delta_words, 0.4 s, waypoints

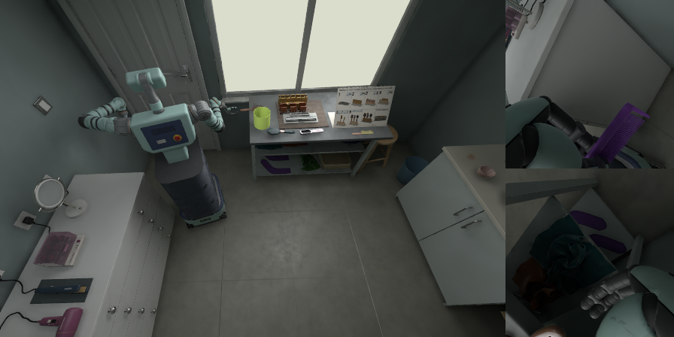R -190 1231 1470, 100 -4 5, 4 100 0, 40, tips 13 13 105, 18 65 106, 3 66 105. L -1019 1171 1218, 22 97 13, 11 -15 98, 0, tips 13 -31 104, 18 -41 105, 3 -42 105. Base. Camera 1996, -3 82 57, 100 4 0

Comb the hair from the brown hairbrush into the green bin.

R right 79 up 1 away 3 tipaway 0 close 1t500500500i500500500m500500500 L right 0t502487495i500505498m500504498 B500500500
